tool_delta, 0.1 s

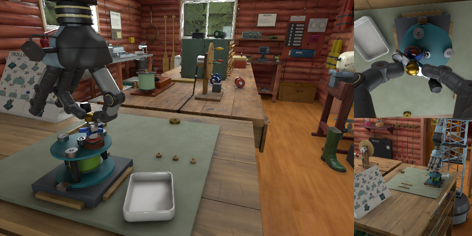R -178 158 407, 0 100 0, -91 0 41, 27, tips 0 -27 158, 30 123 158, 0 24 160, -30 123 159. Camera 1223, 0 35 93, 100 -1 0

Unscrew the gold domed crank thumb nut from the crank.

R500499499499499554499t500500500i500502499m500500500r500502498
